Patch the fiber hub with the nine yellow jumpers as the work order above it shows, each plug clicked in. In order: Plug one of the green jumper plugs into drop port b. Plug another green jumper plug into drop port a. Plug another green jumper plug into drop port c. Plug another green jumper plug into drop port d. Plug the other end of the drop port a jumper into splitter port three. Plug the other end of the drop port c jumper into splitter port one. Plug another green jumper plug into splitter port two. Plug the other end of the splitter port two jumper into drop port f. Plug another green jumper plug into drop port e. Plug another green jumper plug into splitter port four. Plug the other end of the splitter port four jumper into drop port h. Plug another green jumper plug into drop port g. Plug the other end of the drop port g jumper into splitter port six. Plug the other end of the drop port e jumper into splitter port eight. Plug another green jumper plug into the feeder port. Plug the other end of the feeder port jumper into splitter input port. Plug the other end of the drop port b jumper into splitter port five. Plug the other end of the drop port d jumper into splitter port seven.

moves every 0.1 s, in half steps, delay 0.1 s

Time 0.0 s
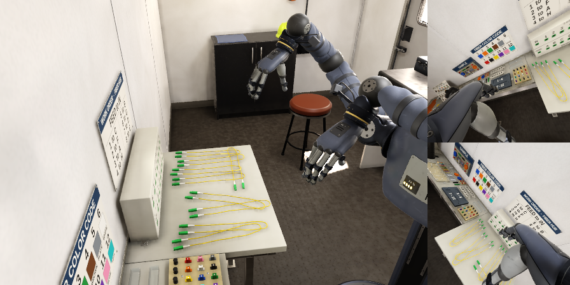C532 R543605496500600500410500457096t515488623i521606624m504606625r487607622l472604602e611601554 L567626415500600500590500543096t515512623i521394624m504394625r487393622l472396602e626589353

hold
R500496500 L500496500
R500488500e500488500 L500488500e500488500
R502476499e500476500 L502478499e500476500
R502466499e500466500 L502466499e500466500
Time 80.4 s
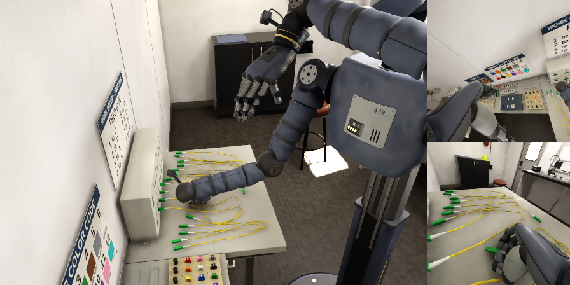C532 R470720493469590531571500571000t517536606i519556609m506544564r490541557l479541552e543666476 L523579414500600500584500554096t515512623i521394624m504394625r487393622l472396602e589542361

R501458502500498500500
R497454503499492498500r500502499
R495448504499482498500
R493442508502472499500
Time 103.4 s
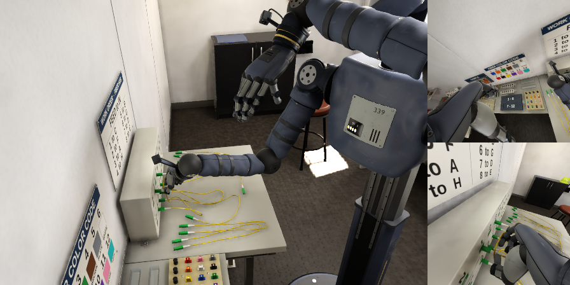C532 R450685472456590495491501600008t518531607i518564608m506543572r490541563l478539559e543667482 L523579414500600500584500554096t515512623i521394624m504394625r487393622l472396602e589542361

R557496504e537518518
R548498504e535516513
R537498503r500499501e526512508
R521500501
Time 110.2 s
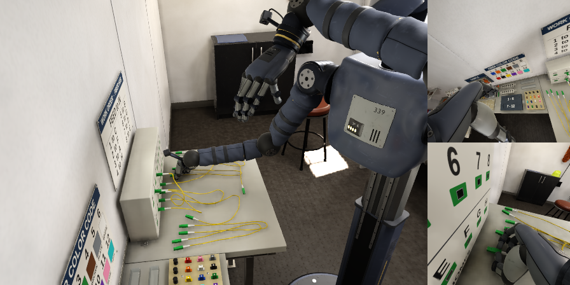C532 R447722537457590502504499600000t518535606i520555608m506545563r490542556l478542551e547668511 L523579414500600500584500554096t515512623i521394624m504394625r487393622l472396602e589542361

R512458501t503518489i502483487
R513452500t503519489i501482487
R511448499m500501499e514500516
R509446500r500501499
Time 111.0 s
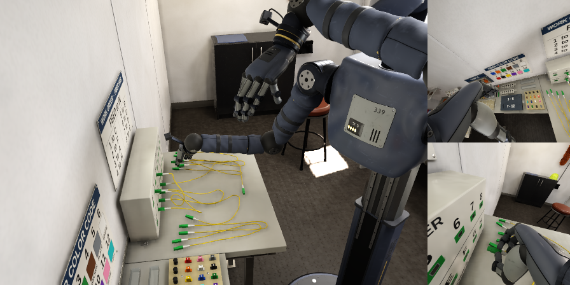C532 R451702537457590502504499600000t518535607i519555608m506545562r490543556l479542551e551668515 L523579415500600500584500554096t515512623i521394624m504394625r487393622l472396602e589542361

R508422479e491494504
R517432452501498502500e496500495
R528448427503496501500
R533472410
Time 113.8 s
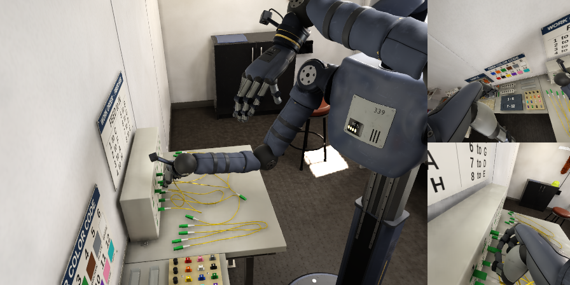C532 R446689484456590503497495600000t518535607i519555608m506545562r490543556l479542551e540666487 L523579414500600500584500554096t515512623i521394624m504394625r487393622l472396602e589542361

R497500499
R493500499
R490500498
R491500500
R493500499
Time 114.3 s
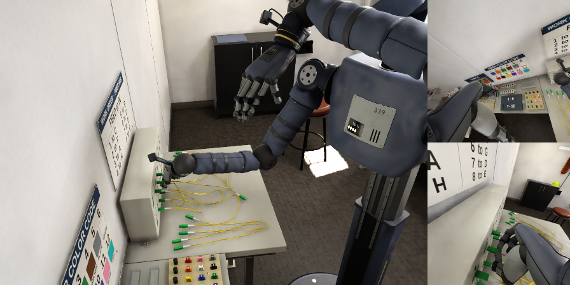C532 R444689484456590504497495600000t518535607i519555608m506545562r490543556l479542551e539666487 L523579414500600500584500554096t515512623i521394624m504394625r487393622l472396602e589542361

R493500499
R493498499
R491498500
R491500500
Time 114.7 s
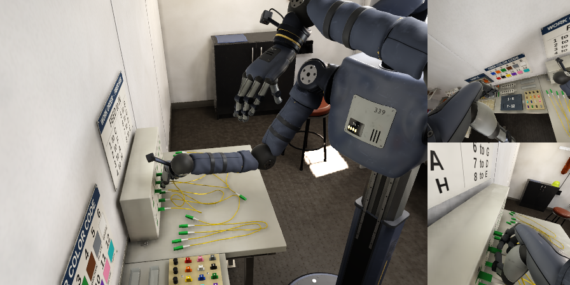C532 R443689484456590504497495600000t517535607i519555608m506545562r490543556l479542551e538665486 L523579414500600500584500554096t515512623i521394624m504394625r487393622l472396602e589542361

hold
hold
hold
R500500500t502510495i502490494
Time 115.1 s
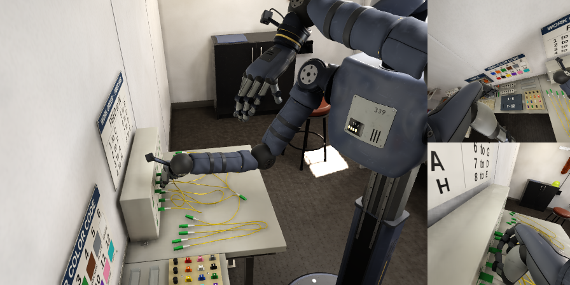C532 R443689484456590504497495600000t517536607i519555608m506545562r490543556l479542551e538665486 L523579415500600500584500554096t515512623i521394624m504394625r487393622l472396602e589542361

R502500499t501500500i500499500
R503500501t500498500i500501500
R503500501t499497500i499503500
R507504501497496499500t499496501i499504500
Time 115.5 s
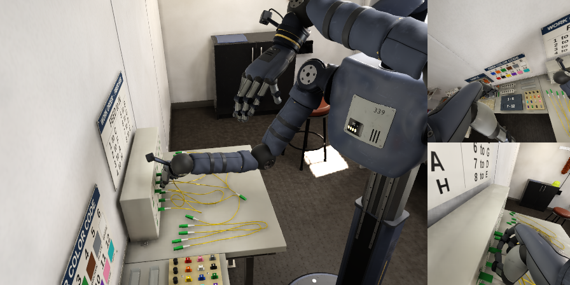C532 R443689484456590503497495600001t517534607i519556609m506545562r490543556l479542551e538665486 L523579414500600500584500554096t515512623i521394624m504394625r487393622l472396602e589542361

R513508499494494501500t500497500
R515508500494492501500t500499500i499504500m500499502r500499502l500499502
R515508500495492498500t501501499i500502499m500499506r500497503
R510504502r500497504l501498505
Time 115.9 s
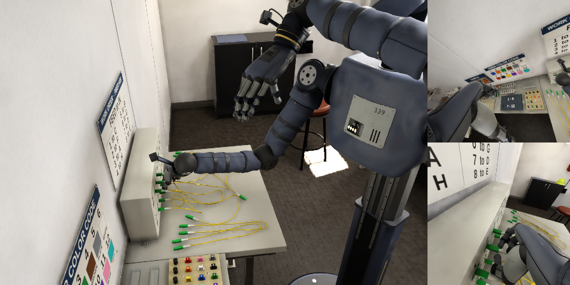C532 R445690483456590499493498600006t517531607i518560609m506545563r490543556l478542551e541667488 L523579414500600500584500554096t515512623i521394624m504394625r487393622l472396602e589542361

R504502500498498501500m500500506r500499505l500499504
Rm500500506r500500504
R500500500500500500500t500504500i500496500m500499506r500500506l500499504
Rt500505500i501495500r500500504
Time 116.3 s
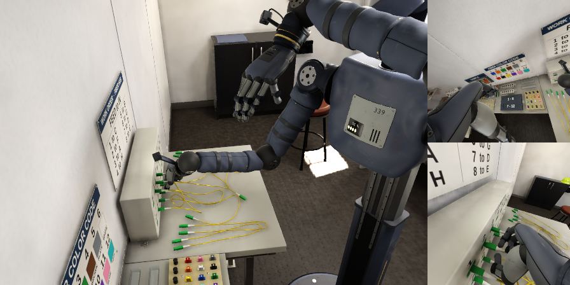C532 R446691484456590496491500600005t518532606i518561608m506544570r490540562l478540556e543668489 L523579414500600500584500554096t515512623i521394624m504394625r487393622l472396602e589542361

Ri501495500
Ri501495500
Ri500495500
Rt500501500i499500500
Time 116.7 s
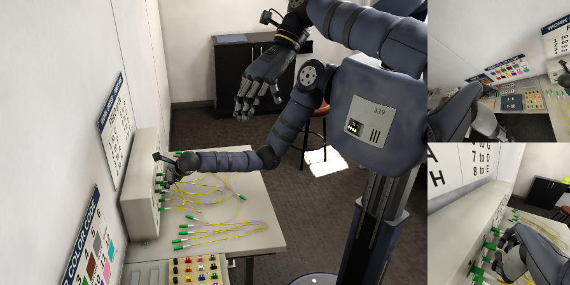C532 R446691484456590496491500600000t518537606i519556608m506543574r490540566l478539559e543668489 L523579414500600500584500554096t515512623i521394624m504394625r487393622l472396602e589542361

Rt500500499i500496498
Rt501506496i502492495m500500497r500500498l501501498
Rt501510494i502487493r500500497
Rt501511494i502488493m500500497l501501497
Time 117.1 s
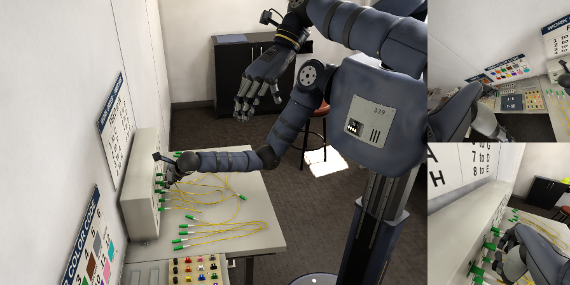C532 R446691484456590496491500600000t518537606i519554608m506543574r490540566l478539559e543668489 L523579414500600500584500554096t515512623i521394624m504394625r487393622l472396602e589542361

R499498498m500500497r500500497
R497498497m500500497r500500497l501500498
R492498497m500500497l500500498
R488498497m500500497r500500497l500500498
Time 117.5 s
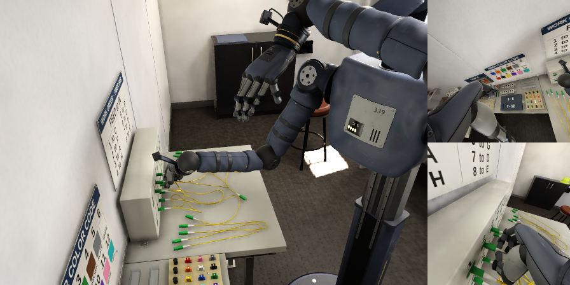C532 R446691484456590496491500600000t517538605i520553607m506543569r490540562l479540556e543668489 L523579415500600500584500554096t515512623i521394624m504394625r487393622l472396602e589542361

R485498496
R482500495m500500497r500501497l500501498
R480500494
R477500493m500500497r500501498l500501498
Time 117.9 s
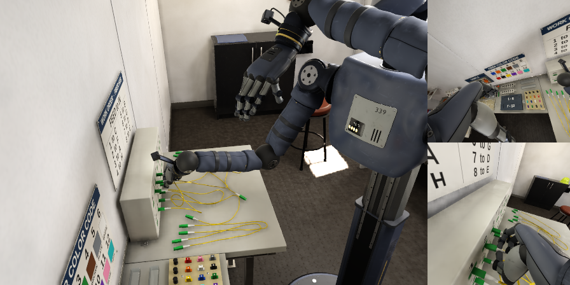C532 R446690484456590497492500600000t517538605i520553607m506543566r490540559l479540554e542667488 L524579415500600500584500554096t515512623i521394624m504394625r487393622l472396602e589542361

R477498493
R479496492
Ri501489494m500501499r500501499l500501499
hold
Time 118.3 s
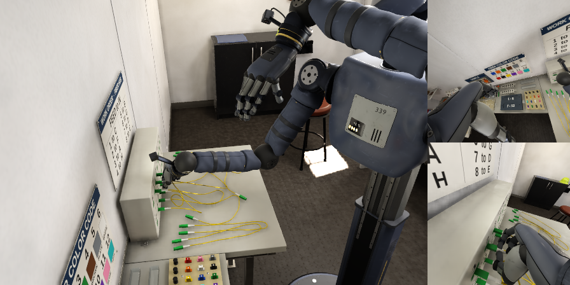C532 R444691484456590497492500600000t516538605i520553607m506543563r490541557l478541552e540666488 L524579415500600500584500554096t515512623i521394624m504394625r487393622l472396602e589542361

hold
R492498497m500501500r499501499
R503500501i502489494e506502513
R503502501t502506497i501494496m500500502r500500501l501499501
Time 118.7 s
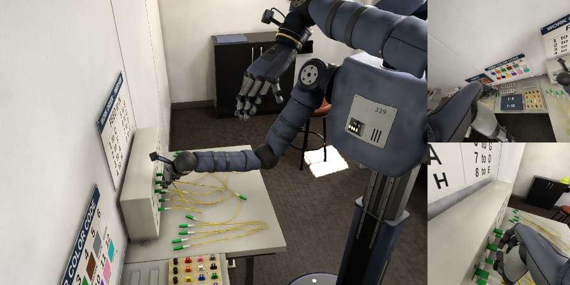C532 R444690484456590496491500600000t516538605i519553608m506544563r490542556l478542551e541667488 L524579415500600500584500554096t515512623i521394624m504394625r487393622l472396602e589542361

R502500499t502498501i500503499m500499507r500499504l501497503
R504496498t501493503i499509500m500499507r500499506l501498505
R506490499t501492503i499510500r500499505
R513478500t500494501i499508501m500500502l500499503
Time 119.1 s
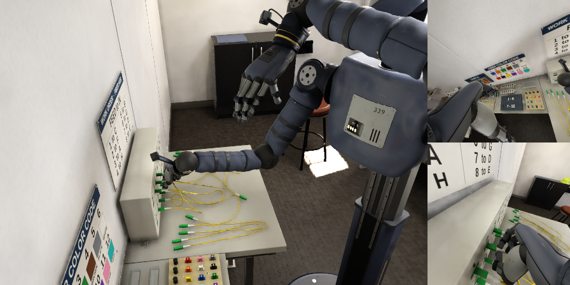C532 R445690483456590496491500600000t518536606i519557607m506544568r490541560l479540554e542667489 L523579414500600500584500554096t515512623i521394624m504394625r487393622l472396602e589542361

R523468502t500498499i499503500m500500502r500500502l500500502
R539472504m500500504r500500502
R554482508i500499500r500500502l500500502
R564496528500502500500r500500502
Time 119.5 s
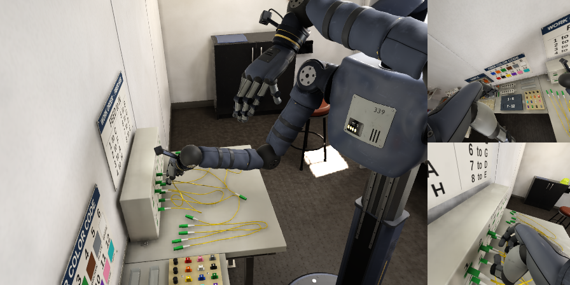C532 R450685484456590496491500600008t518531607i518564608m506544572r490541563l478539557e544668490 L523579414500600500584500554096t515512623i521394624m504394625r487393622l472396602e589542361

R561508551e552522542
R535520576500504500500r500499501l501500501e540514554
R507526596500506500500r500499501e525504554
R493528603500506500500e515498551
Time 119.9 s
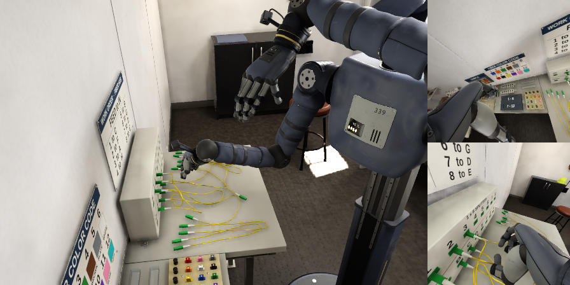C532 R462686495456590497493500600008t518531606i518563608m506544574r490541565l478539559e555673499 L523579414500600500584500554096t515512623i521394624m504394625r487393622l472396602e589542361

R487526605500506500500e509494549
R484520604500508500500e502492547
R484514604502508499500e497488546
R483510605502506499500e492486544
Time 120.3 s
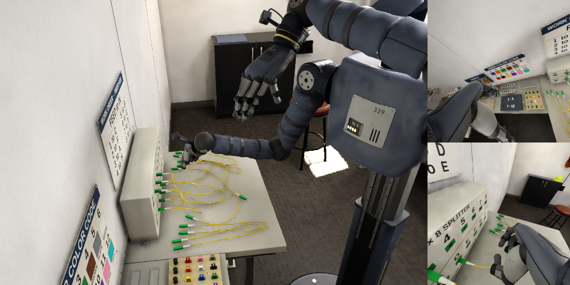C532 R459692518456590499498500600007t518531606i518563608m506544574r490540566l479539559e557672510 L523579415500600500584500554096t515512623i521394624m504394625r487393622l472396602e589542361

R478510605500506500500e488484541
R476518600500506500500e484484536
R477532588500506500500e485484529
R488556554
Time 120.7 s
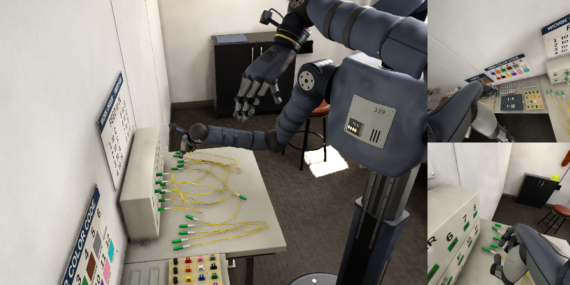C532 R455695541456590501502500600007t518531606i518563608m506544574r490540566l479539559e555668519 L523579414500600500584500554096t515512623i521394624m504394625r487393622l472396602e589542361

R498574519
R502570499
R501552497
R501526497
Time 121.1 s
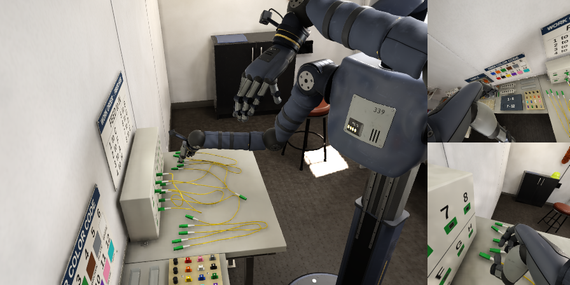C532 R453709549456590501504500600007t518531606i518563608m506544574r490540566l479539559e554668519 L523579415500600500584500554096t515512623i521394624m504394625r487393622l472396602e589542361

hold
R500500500
hold
R497500499
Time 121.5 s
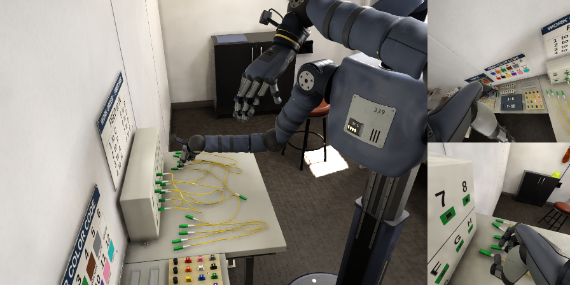C532 R453712548456590502504500600007t518531606i518563608m506544574r490540566l479539559e554668519 L523579414500600500584500554096t515512623i521394624m504394625r487393622l472396602e589542361

R487510501500492500500
R475520503500486500500
R470526503500484500500
R472528502500484500500
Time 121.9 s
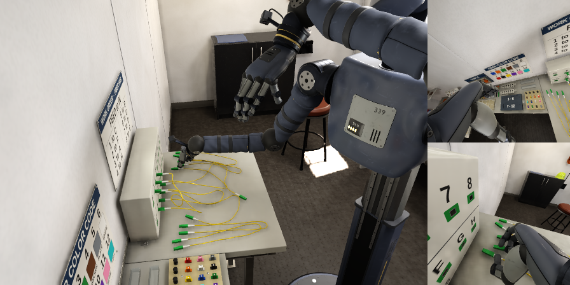C532 R450715549456590499498500600007t518531606i518563608m506544574r490540566l479539559e552667519 L523579414500600500584500554096t515512623i521394624m504394625r487393622l472396602e589542361

R481528502500488500500
R492524502
R499516498
R500504496
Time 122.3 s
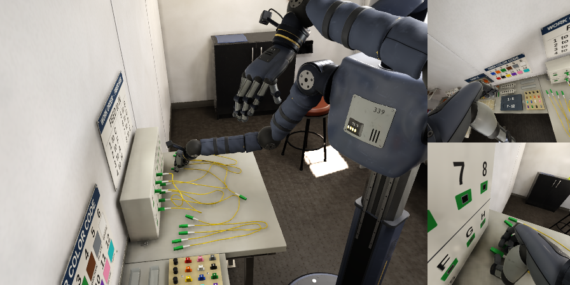C532 R446721549457590495490500599007t518531606i518563608m506544574r490540566l479539559e549666520 L523579415500600500584500554096t515512623i521394624m504394625r487393622l472396602e589542361

R501500488
R501500484
R503500483
R505498482
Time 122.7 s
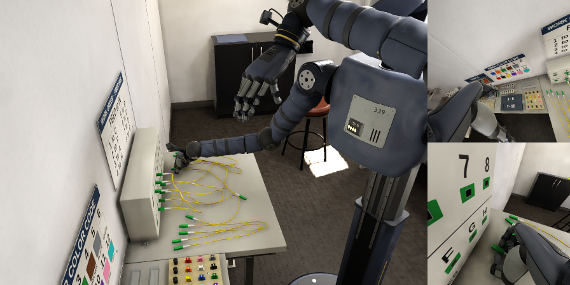C532 R446722547457590496490500599007t518531606i518563608m506544574r490540566l479539559e549666519 L523579414500600500584500554096t515512623i521394624m504394625r487393622l472396602e589542361

R507498481e509504500
R506500484
R504504494
R501506502
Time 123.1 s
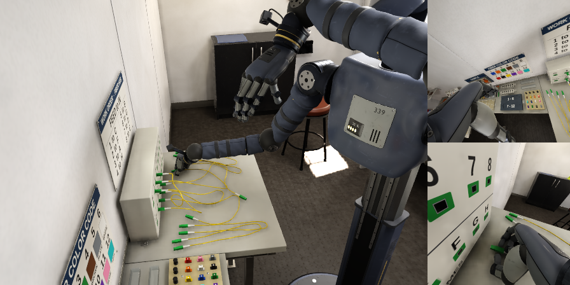C532 R447721543457590496490500600007t518531606i518563608m506544574r490540566l479539559e551667518 L523579414500600500584500554096t515512623i521394624m504394625r487393622l472396602e589542361

R502506504
hold
hold
Rt500504500i501496500
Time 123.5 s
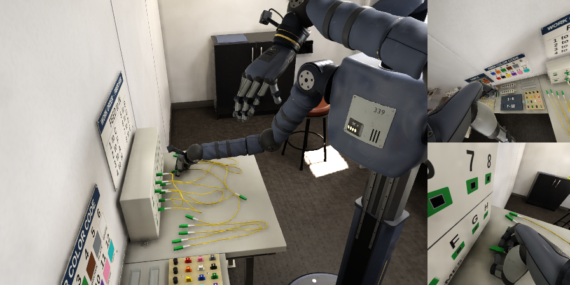C532 R447723543457590496490500599007t518531606i518563608m506544574r490540566l479539559e551667518 L523579414500600500584500554096t515512623i521394624m504394625r487393622l472396602e589542361

Rt500505500i501495500
Ri501495500
Ri500495500
Ri500495500
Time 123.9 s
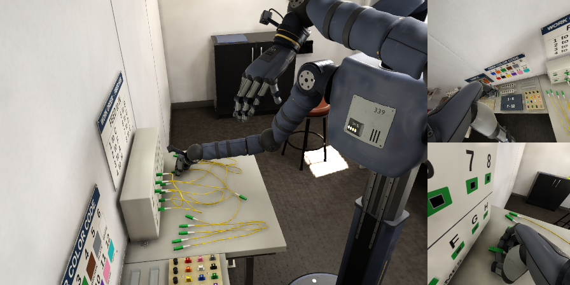C532 R447723543457590496490500599001t518535606i519558608m506544574r490540566l479539559e551667518 L523579414500600500584500554096t515512623i521394624m504394625r487393622l472396602e589542361

Rt500497499i500499499
Rt500501498i500497497m500500499r500500499l500500499
R500500500t501505497i501495496m500500497r500500497l500500497
Rt501507497
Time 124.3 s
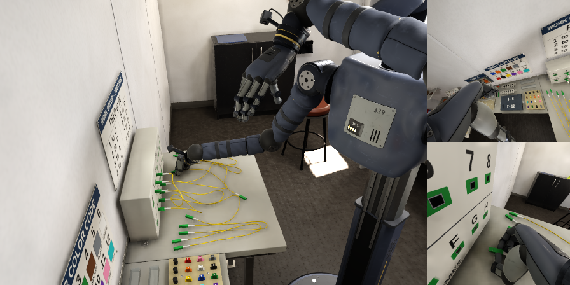C532 R447723543457590496490500599001t518534605i519556607m506544573r490540565l479539559e551667518 L523579414500600500584500554096t515512623i521394624m504394625r487393622l472396602e589542361

Ri501494497m500500497r500500497
Rt500507497i501493497m500500497r500500497l501501498
Rm500500497l501501498
Rm500500497r500500497l501501498
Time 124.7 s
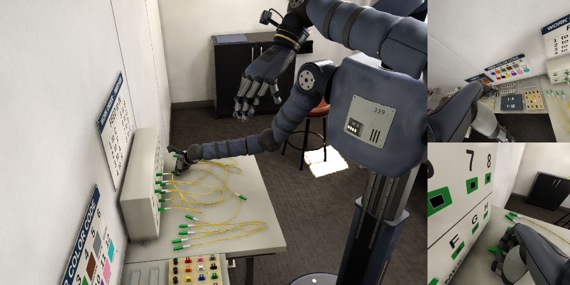C532 R447723543457590496490500599000t518535605i519556607m507544569r490540561l479540556e551667518 L523579414500600500584500554096t515512623i521394624m504394625r487393622l472396602e589542361

Rm500500497r500500497l500500498
R504486500t501513494i502488493m500500497r500501497l500500498
R509464500t502518490i504483489m500500497
R512450497501498502500l500501498
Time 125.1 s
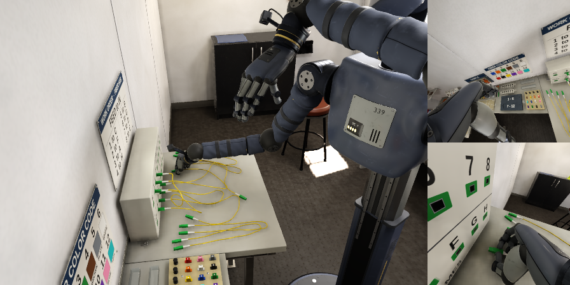C532 R448720544457590496490500600000t518536606i521556608m507544566r490540558l479540553e551667518 L523579414500600500584500554096t515512623i521394624m504394625r487393622l472396602e589542361

R515446493503498501500t502518489i501482488m500501498r500501499
R517452475504500500500i503481487
R518464448506498499500r499501499l500501499
R498486448506498499500m500500499r499501499
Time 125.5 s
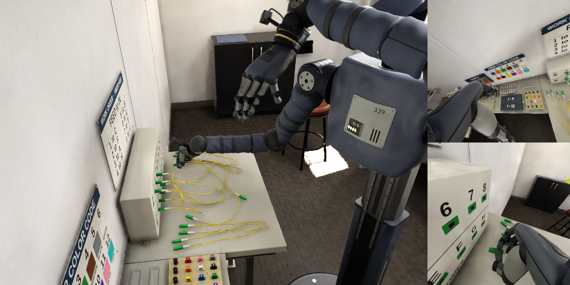C532 R451709540456590497489498599000t517536606i519556609m507545563r490542557l478541551e556668519 L523579415500600500584500554096t515512623i521394624m504394625r487393622l472396602e589542361

R467508467e467494482
R453516484
R455516494
R471510498501500502500
